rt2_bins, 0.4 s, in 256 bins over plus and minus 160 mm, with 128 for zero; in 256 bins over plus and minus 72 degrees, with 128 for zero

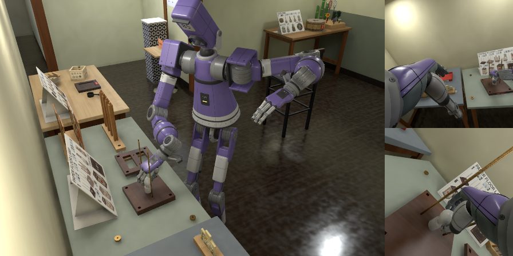R 481 -74 98, 11 -28 -95, 92 -32 20, 40, tips 14 18 125, 23 74 125, 7 73 125, -10 41 63. L 288 401 490, 17 -38 -91, -95 20 -26, 96, tips 15 12 123, 21 -106 124, 4 -106 125, -13 -107 122. Base. Camera 1375 747 1095, -73 -45 -51, -52 85 -2

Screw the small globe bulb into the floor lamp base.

0 127 128 128 128 128 195 170 129 133 128 128 125 128 128 124 128 128 128 131 128 128 128 128 128 128 0 128 128 128 128 128 128 128 128 128 128 128 128 128 128 128
